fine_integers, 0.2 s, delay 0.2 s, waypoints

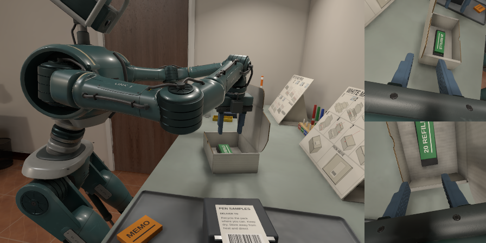R 505 -82 942, 0 16 -99, 100 5 0, 54. L 597 216 1009, -1 -82 -57, -100 0 2, 40. Base. Camera 319 -783 1165, 4 96 -27, 100 -4 1
50503,-8185,94205,-20810,-21891,-1773,5406,59679,21602,100948,16446,-16235,8424,3958,0,0,0

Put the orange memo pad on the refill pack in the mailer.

49703,-18716,94300,-19837,-22739,-1618,5706,59717,21577,100945,16543,-16246,8418,3958,53,10,4
